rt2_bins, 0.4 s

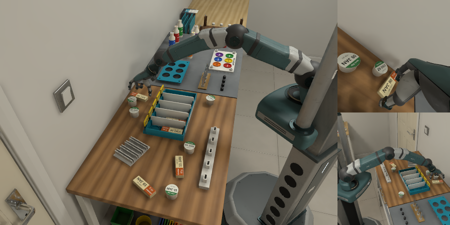R 634 484 54, -4 1 -100, 81 59 -3, 67, tips 16 3 125, 21 42 64, 4 127 121. Base. Camera -370 969 866, 63 -41 -65, -55 -83 -1

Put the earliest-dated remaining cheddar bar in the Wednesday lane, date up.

0 131 125 126 118 115 150 77 128 128 128 128 128 128 128 128 128 128 128 128
